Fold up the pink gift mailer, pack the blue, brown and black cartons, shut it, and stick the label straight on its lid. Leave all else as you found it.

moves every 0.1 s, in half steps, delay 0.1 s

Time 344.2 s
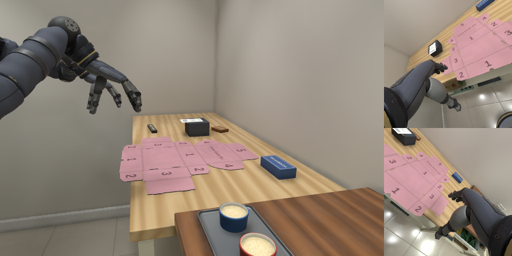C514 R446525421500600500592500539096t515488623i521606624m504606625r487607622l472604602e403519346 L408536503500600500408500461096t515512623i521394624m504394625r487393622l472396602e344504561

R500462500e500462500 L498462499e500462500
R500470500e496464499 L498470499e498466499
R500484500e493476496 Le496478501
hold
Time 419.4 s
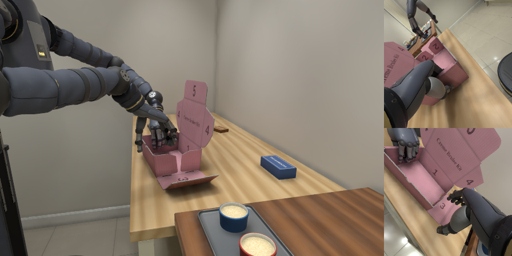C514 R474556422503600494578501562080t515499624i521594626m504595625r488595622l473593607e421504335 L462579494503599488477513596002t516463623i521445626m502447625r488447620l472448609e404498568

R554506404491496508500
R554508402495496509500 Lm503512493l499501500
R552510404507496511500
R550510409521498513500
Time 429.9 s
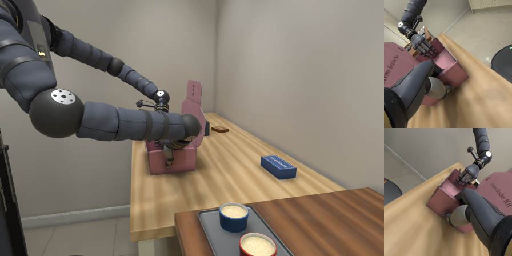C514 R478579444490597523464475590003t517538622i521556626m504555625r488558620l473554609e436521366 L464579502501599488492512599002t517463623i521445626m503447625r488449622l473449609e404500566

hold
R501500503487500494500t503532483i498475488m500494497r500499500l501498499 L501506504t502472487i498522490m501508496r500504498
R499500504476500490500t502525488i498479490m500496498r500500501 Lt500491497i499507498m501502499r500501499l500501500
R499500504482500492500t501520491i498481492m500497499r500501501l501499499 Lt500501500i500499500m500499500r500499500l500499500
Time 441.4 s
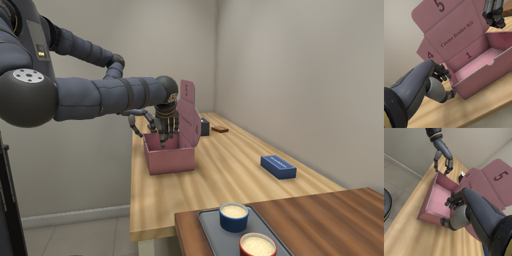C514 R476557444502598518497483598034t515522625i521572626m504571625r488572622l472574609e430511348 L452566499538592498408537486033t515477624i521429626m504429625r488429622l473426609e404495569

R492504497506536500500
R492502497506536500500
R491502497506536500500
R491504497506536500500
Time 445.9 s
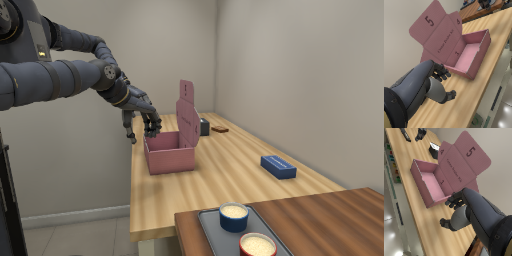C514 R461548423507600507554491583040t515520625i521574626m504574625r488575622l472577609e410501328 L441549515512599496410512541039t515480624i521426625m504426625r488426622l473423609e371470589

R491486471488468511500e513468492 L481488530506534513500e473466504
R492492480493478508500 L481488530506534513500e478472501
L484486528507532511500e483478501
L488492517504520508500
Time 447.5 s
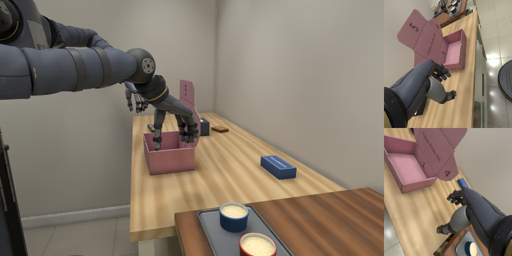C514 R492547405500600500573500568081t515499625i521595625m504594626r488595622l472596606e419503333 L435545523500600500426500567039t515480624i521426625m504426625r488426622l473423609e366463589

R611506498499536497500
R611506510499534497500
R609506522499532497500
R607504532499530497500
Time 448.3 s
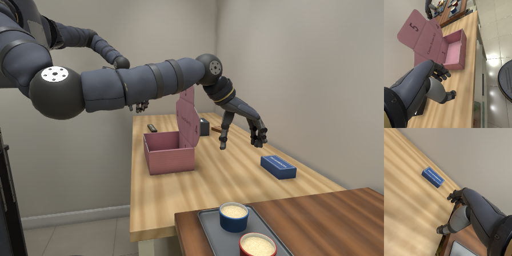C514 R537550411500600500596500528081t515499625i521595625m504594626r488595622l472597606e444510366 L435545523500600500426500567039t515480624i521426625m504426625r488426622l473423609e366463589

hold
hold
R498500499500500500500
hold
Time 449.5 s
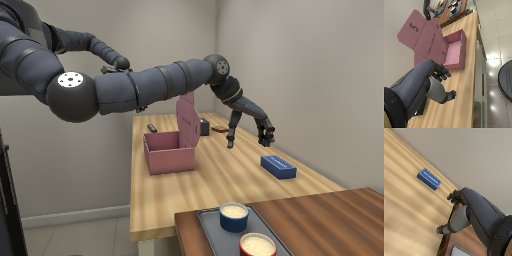C514 R538549412501600500596500528081t515499625i521595625m504594626r488595622l472596606e446515365 L435545523500600500426500567039t515480624i521426625m504426625r488426622l473423609e362470589

Re507524498 Le485534501
Re507524498 Le485532499
Re509524499 Le487534500
R500500500e509524499 Le487536500
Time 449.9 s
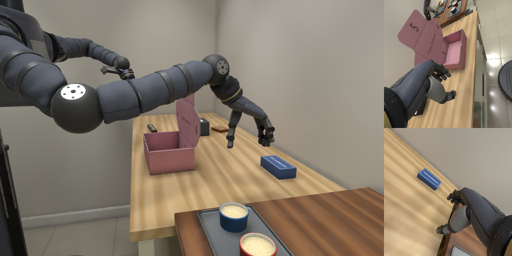C514 R538549412501600500596499528081t515499625i521595625m504594626r488595622l472596606e448520365 L435545523500600500426500567039t515480624i521426625m504426625r488426622l473423609e359477590

Re506522500 L500500500e489532501
Re506518502 L500500500e494524500
Re504514501 Le496518501
L500502500
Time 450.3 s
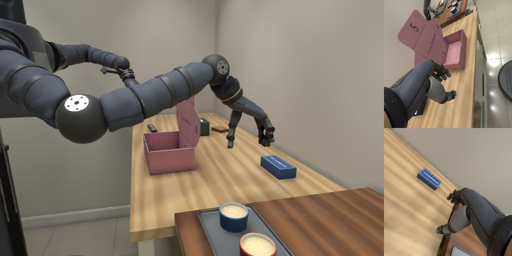C514 R538549412501600500596500528081t515499625i521595625m504594626r488595622l472596606e449524365 L435545523500600500426500567039t515480624i521426625m504426625r488426622l473423609e358483590

R500500500e502504501 Le498508499
hold
hold
hold
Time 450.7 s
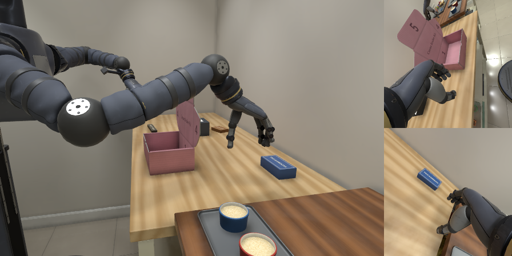C514 R538549412500600500596500528081t515499625i521595625m504594626r488595622l472596606e449525365 L435545523500600500426500567039t515480624i521426625m504426625r488426622l473423609e358484590

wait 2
R499502497500502500500 B500500501
R498502495 L497500501 B500500503
R498500495 L497500503 B501500505
R496498492 L494500504500498500500 B501500506
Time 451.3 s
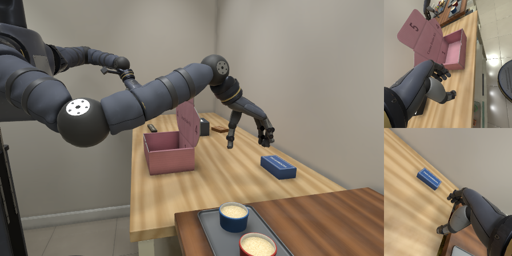C514 R538550412500600500596500527081t515499625i521595625m504594626r488595622l472596606e449525365 L435545523500600500426500567039t515480624i521426625m504426625r488426622l473423609e356484590

R497500490500502500500 L496500505 B501500508
R495500484 L496500505500498500500 B501500509
R492500480500502500500 L494500504 B501500511
R492500474500504500500 L495500502 B501500512
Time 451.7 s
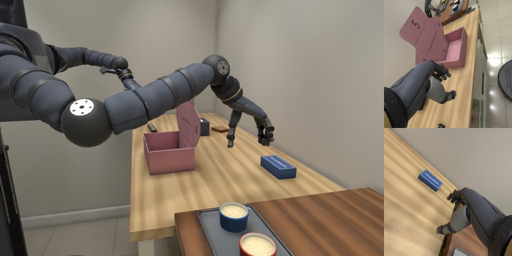C514 R538549414501600500596499529081t515499625i521595625m504594626r488595622l472596606e451525365 L433545527500600500423500564039t515480624i521426625m504426625r488426622l473423609e351485590

R491502471500504500500 L495500502500498500500 B502500515
R491500470500504500500 L496500505 B502500516
R491500465500506500500 L496500505 B502500517
R489500458500508500500 B502500517
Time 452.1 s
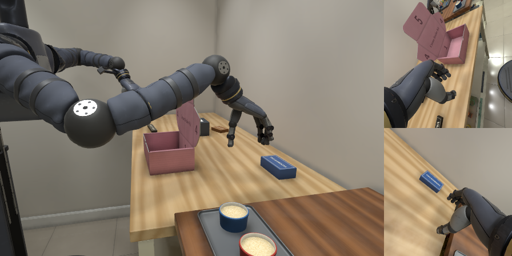C514 R539550416501600500595499530081t515499625i521595625m504594626r488595622l472596606e453525365 L429545531500600500420500560039t515480624i521426625m504426625r488426622l473423609e344486590

R486500453500506500500 L497500501500498500500 B502500519
R485500451499506502500 L497500503 B502500520
R485500451499508502500 L495500502 B502500522
R486500449500508500500 L497500503 B502500522
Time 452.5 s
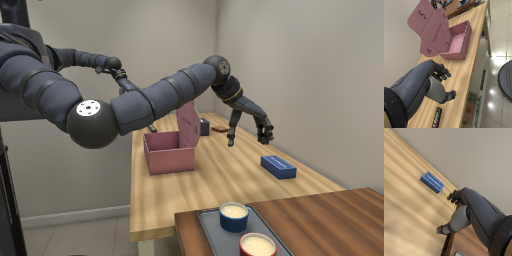C514 R539550417500600500595500530081t515499625i521595625m504594626r488595622l472596606e454525364 L424545536500600500416500554039t515480624i521426625m504426625r488426622l473423609e335487589

R485500446500508500500 L497500503500498500500 B503500523
R485500440500508500500 B503500523
R485500440500510500500 L497500501 B503500524
R483500437500510500500 B502500524
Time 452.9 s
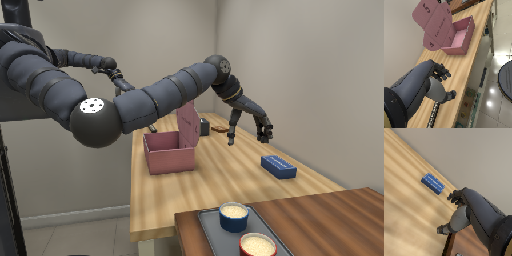C514 R539550418501600500595500531081t515499625i521595625m504594626r488595622l472596606e456524362 L419545542500600500412500547039t515480624i521426625m504426625r488426622l473423609e325488588

R481500437500510500500 L497500501 B503500525
R482500435500510500500 B503500525
R484500435499508502500e467472447 B503500525
R485500433499510502500 B502500525
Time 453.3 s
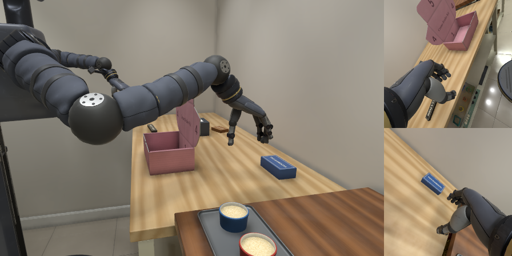C514 R539550419501600500595499531081t515499625i521595625m504594626r488595622l472596606e457520359 L412545547500600500409500541039t515480624i521426625m504426625r488426622l473423609e316488586

R483500433500510500500 B503500525
R482500435500510500500 B503500524
R482500435500510500500 B503500523
R484500435500510500500 L502500501 B502500523
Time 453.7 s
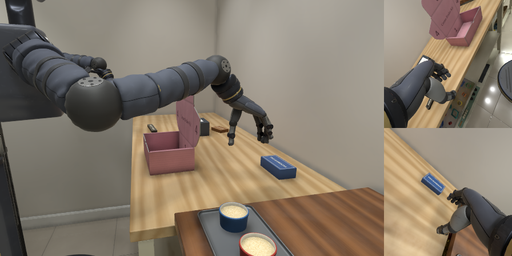C514 R539550419501600500595500531081t515499625i521595625m504594626r488595622l472596606e458511356 L406545552500600500406500534039t515480624i521426625m504426625r488426622l473423609e307488583

R483498437500508500500 B502500523
R484498442500508500500 L501500498 B502500522
R483500444500508500500 L501500498 B503500521
R485500444499508502500e472410476 L503500499 B502500520
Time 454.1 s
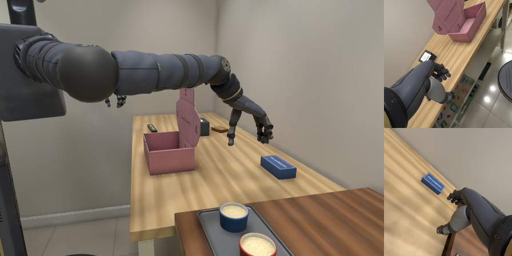C514 R539550418501600500595499531081t515499625i521595625m504594626r488595622l472596606e458494354 L400545555500600500404500528039t515480624i521426625m504426625r488426622l473423609e300488581

R487500445499510502500e474416485 L504500499500502500500 B502500519
R487498445500510500500e472422488 L504500499 B502500517
R486500447500508500500e475432494 L503500497 B502500516
R489500452502506501500e478444497 L505500498 B502500515
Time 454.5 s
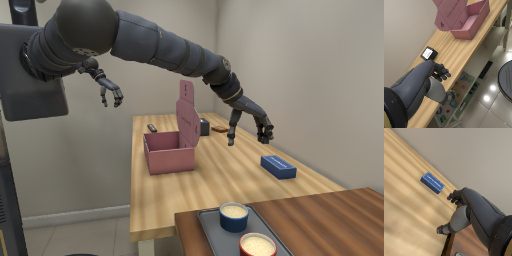C514 R539550417501600499595499530081t515499625i521595625m504594626r488595622l472596606e458477357 L396545558500600500403500523039t515480624i521426625m504426625r488426622l473423609e295487579

R490500456500506500500e481452500 L504500499500502500500 B501500514
R490500461500506500500e483460501 L504500499 B501500512
R489500465500506500500e484468499 L505500498 B501500510
R492498468500504500500e485472499 L505498498500502500500 B501500508
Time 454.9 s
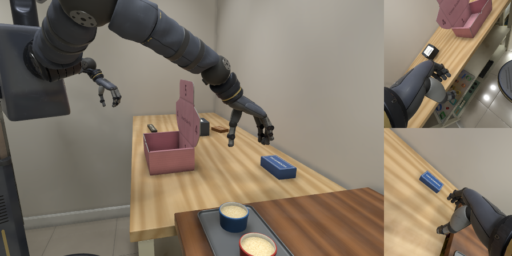C514 R539550415501600500596499529081t515499625i521595625m504594626r488595622l472596606e458468361 L394545559500600500402500520039t515480624i521426625m504426625r488426622l473423609e292486577

R494500473500504500500e489476501 L505500498 B501500507
R495502477499504502500 L505500498 B501500506
R495500484 L505500498
R497500484500502500500 L506500500500502500500 B500500501
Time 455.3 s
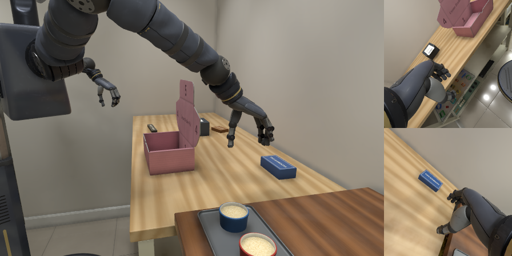C514 R538550414500600500596500529081t515499625i521595625m504594626r488595622l472596606e458464363 L393545560500600500402500519039t515480624i521426625m504426625r488426622l473423609e292485577

R496500486 L505500498
R497500490500502500500 L505500498
R498500493 L505500498500502500500
L502500501
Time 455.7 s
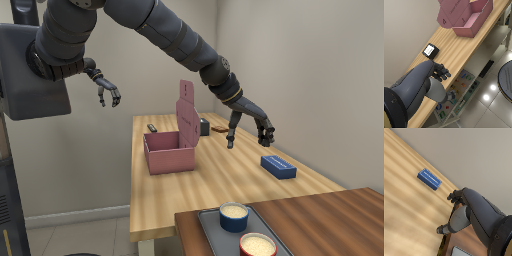C514 R538550411500600500596500527081t515499625i521595625m504594626r488595622l472596606e457463363 L394545559500600500402500520039t515480624i521426625m504426625r488426622l473423609e293484578

hold
hold
R504500506
R530502531500502500500
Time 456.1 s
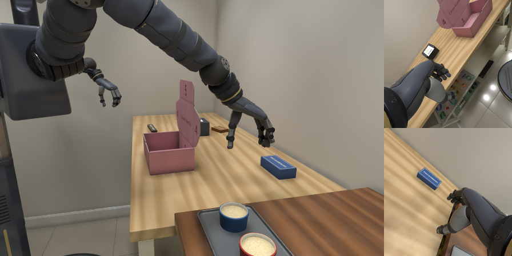C514 R538550411500600500596500527081t515499625i521595625m504594626r488595622l472596606e457463363 L394545560500600500402500521039t515480624i521426625m504426625r488426622l473423609e293484578

R556504559
R565506569500502500500
R563506564500504500500
R559504556
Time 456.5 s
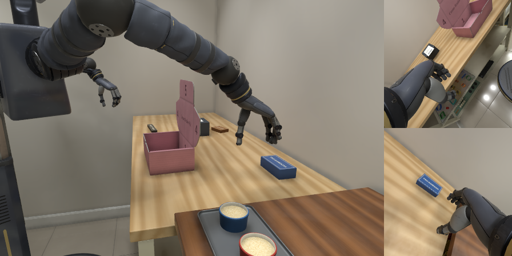C514 R549550423500600500597500526081t515499625i521595625m504594626r488595622l472596606e468486365 L394545560500600500402500521039t515480624i521426625m504426625r488426622l473423609e293484578

R558506558501504498500e543678561
R560510565501504498500
R565518575501504498500
R567532576
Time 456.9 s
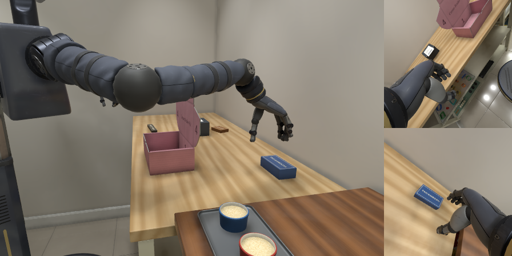C514 R562552435500600501597500523081t515499625i521595625m504594626r488595622l472596606e477517382 L394545559500600500402500521039t515480624i521426625m504426625r488426622l473423609e293484578

R563548570
R552554558
R529534533499500497500
R511510510
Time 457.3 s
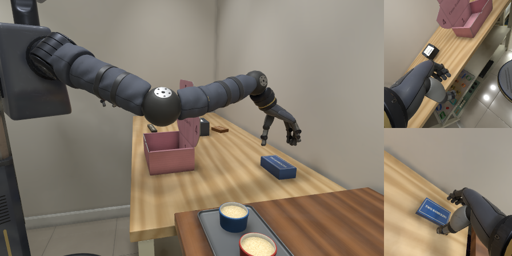C514 R573562449499600501598501522081t515499625i521595625m504594626r488595622l472596606e483524401 L394545560500600500402500521039t515480624i521426625m504426625r488426622l473423609e293484578

hold
hold
hold
R500504500
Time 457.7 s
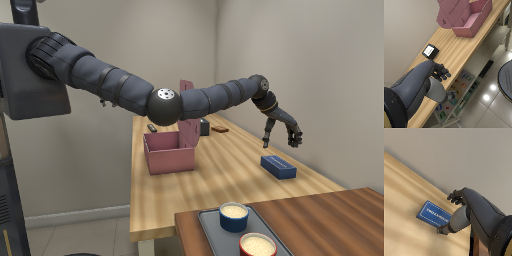C514 R574563449500600500598500522081t515499625i521595625m504594626r488595622l472596606e483524401 L394545559500600500402500521039t515480624i521426625m504426625r488426622l473423609e293484578

R503532499
R503560499
R502568501
R502558501
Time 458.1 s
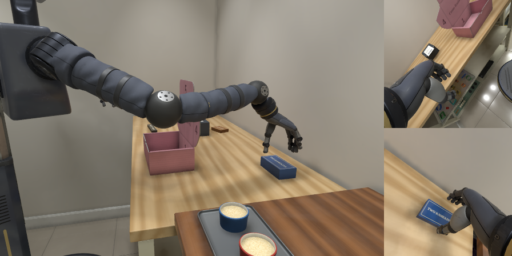C514 R574571449500600500598500522081t515499625i521595625m504594626r488595622l472596606e482527402 L394545560500600500402500521039t515480624i521426625m504426625r488426622l473423609e293484578

R500550500
R498542499
R498526499
hold
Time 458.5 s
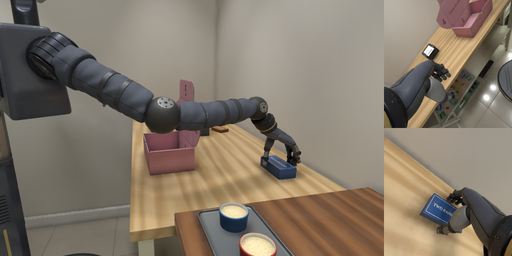C514 R574581449500600500598500522081t515499625i521595625m504594626r488595622l472596606e481530404 L394545560500600500402500521039t515480624i521426625m504426625r488426622l473423609e293484578

hold
hold
hold
Rt500502500i500495501m500496500r500497500l500499501
Rt500503500i500494501r500496500l500498501
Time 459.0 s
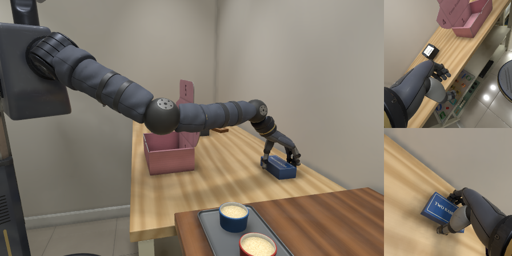C514 R574581449500600500598500522080t515499625i521594625m504594626r488594622l472596606e481530404 L394545560500600500402500521039t515480624i521426625m504426625r488426622l473423609e293484578

Ri500495500m500495500l500497501
Rt500503500m500495500r500496500l500495502
Rt500503500i500498500m500495500r500496500l500497501
Ri500496500m500495500r500496500l500491501
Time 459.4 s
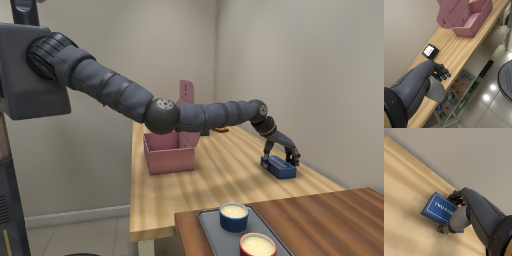C514 R575581449500600500598500522070t515503625i521589626m504587626r488589622l472592608e481530404 L394545560500600500402500521039t515480624i521426625m504426625r488426622l473423609e293484578

Rt500503500i500496500m500495500r500496500l501495501
Ri500497500m500495500r500496500l500496500
Rt500503500i500496500m500495500r500496500l500496500
Ri500496500m500494500r500495500l500496500
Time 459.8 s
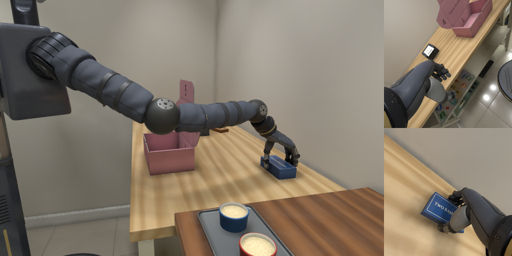C514 R575581449500600500598500522062t515506625i521584626m504582626r488584622l472584609e481530404 L394545560500600500402500521039t515480624i521426625m504426625r488426622l473423609e293484578

Rt500503500i500496500m500500499r500495500l500496500
Rt500498500i500495500r500495500l500496500
Ri500495500r500495500
Rt500501500i500499500m500499500r500500499
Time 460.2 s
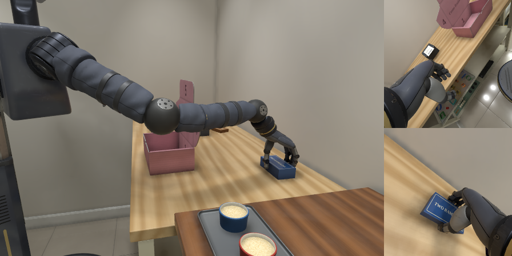C514 R575581449500600500598500522061t515504625i521579626m504581625r488579622l472579610e481530404 L394545560500600500402500521039t515480624i521426625m504426625r488426622l473423609e293484578

Rt500508500i500499500m500498500r500499499
Rt500514499i500498499m500497500
Rm500497500
Rt500512499i500494499m500496499
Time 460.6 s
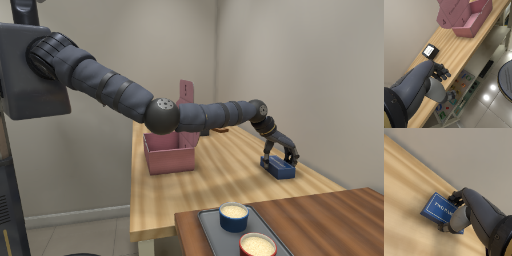C514 R574582449500600500598500522058t516507624i521580625m504580625r488579621l472579609e481530404 L394545560500600500402500521039t515480624i521426625m504426625r488426622l473423609e293484578

Ri500492500m500495500
Rt499511500
Rt499512500i500493500
R500492500i500494499r500498500l500501500
R500458500
R500418500
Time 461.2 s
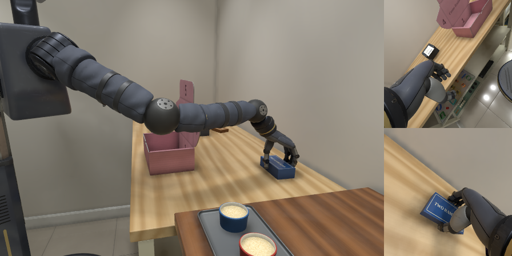C514 R574580449500600500598500522057t516507625i521579626m504579626r488579621l472579610e481529403 L394545560500600500402500521039t515480624i521426625m504426625r488426622l473423609e293484578

R498394499
R494394498500498500500
R481404487500494500500e505462466
R467416472499490502500
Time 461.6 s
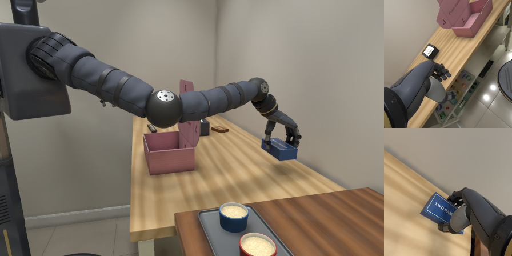C514 R574559449501600500597499523057t516507625i521579625m504579626r488579621l472579610e483522398 L394545560500600500402500521039t515480624i521426625m504426625r488426622l473423609e293484578

R448438455499484502500
R433460443500478500500
R426480439500476500500
R428488439500476500500e449400390
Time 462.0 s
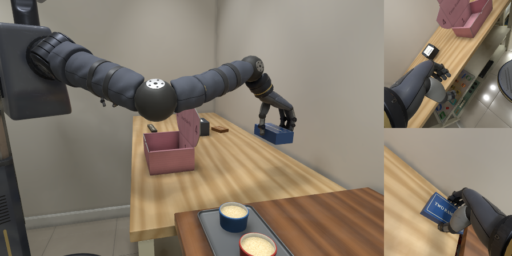C514 R562548439501600500594499535057t516507625i521579625m504579626r488579621l472579610e476513378 L394545559500600500402500521039t515480624i521426625m504426625r488426622l473423609e294484578

R430494446499476502500
R430496451501476503500e453318440
R428498450501476503500e446330465
R427496435502478501500e441370476
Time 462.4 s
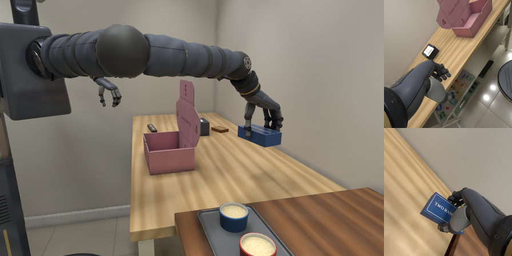C514 R547547428500600499586500551057t515507625i521579625m504579626r488579621l472579610e465479364 L394545559500600500402500521039t515480624i521426625m504426625r488426622l473423609e293484578

R422496431502478501500
R423496429502476501500
R421498433499474502500
R417500440499474502500
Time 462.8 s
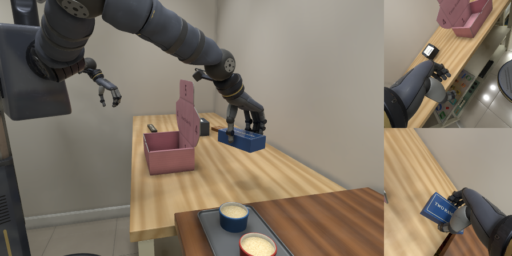C514 R531546414501600500576499565057t515507625i521579625m504579626r488579621l472579610e450466357 L394545560500600500402500521039t515480624i521426625m504426625r488426622l473423609e293484578

R411498453499472502500
R405498468500470500500
R401498485500470500500
R401500504499470502500
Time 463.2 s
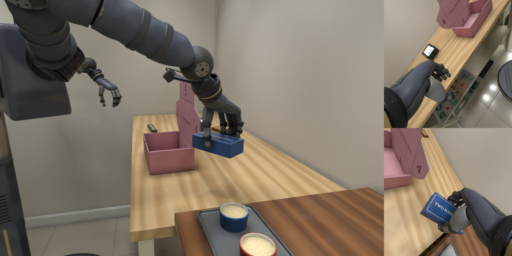C514 R512546405501600500561499579057t515507625i521579625m504579626r488579621l472579610e433466349 L394545559500600500402500521039t515480624i521426625m504426625r488426622l473423609e293484578

R404500522499472502500
R407500536499472502500
R414502549499470502500e475490498
R426504563500470500500e501490504
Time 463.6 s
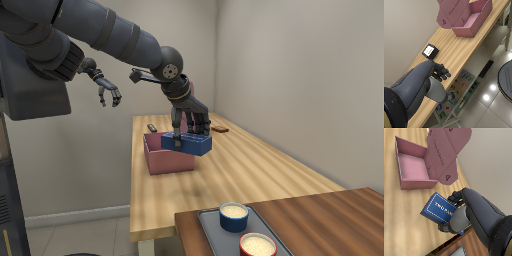C514 R491546411500600500543500590057t515507625i521579625m504579626r488579621l472579610e424465347 L394545559500600500402500521039t515480624i521426625m504426625r488426622l473423609e293484578

R444508578500470500500
R463510591499470502500
R480512597499472502500
R487512599502474501500
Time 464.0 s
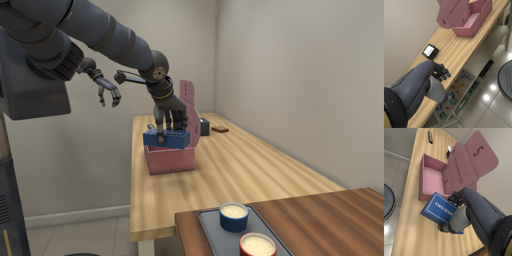C514 R480548428500600499522501598057t515507625i521579625m504579626r488579621l472579610e435465350 L394545559500600500402500521039t515480624i521426625m504426625r488426622l473423609e293484578

R489512600502474501500
R487512599500474500500
R485512599500476500500
R484512598502476501500
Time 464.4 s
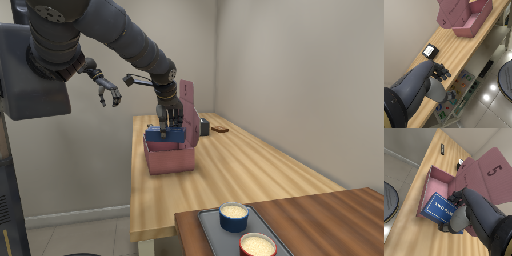C514 R478551449500600499502501600057t515507625i521579625m504579626r488579621l472579610e456476358 L394545559500600500402500521039t515480624i521426625m504426625r488426622l473423609e293484578

R483512600502476501500t498513499m501496498
R483510600501476498500
R483510600501476498500
R481510599500474500500
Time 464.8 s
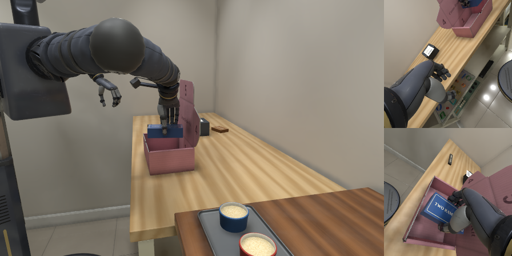C514 R474554470500600499484501599057t514507624i521579625m504579625r488579621l472579609e473501371 L394545559500600500402500521039t515480624i521426625m504426625r488426622l473423609e293484578

R483508581502480501500
R490504543503490499500t500513500
hold
hold
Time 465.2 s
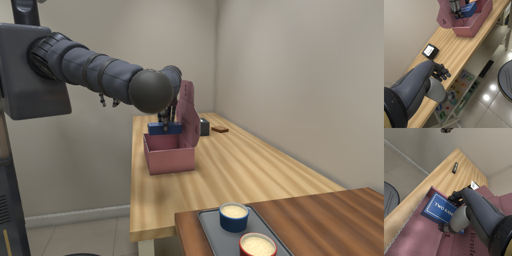C514 R472556484500600500473500596057t514507624i521579625m504579625r488579621l472580609e478512382 L394546560500600500402500521039t515480624i521426625m504426625r488426622l473423609e293484578

R499498496500500500500
hold
Rt501513500
R501518503
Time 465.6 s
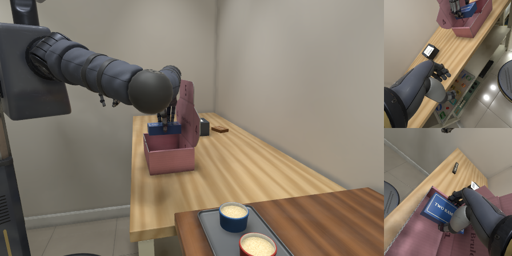C514 R472556483500600500473500596057t514507625i521579625m504579625r488579621l472580609e478512382 L394545560500600500402500521039t515480624i521426625m504426625r488426622l473423609e293484578

R501556503
R499588502
R500594500
R500582500500498500500
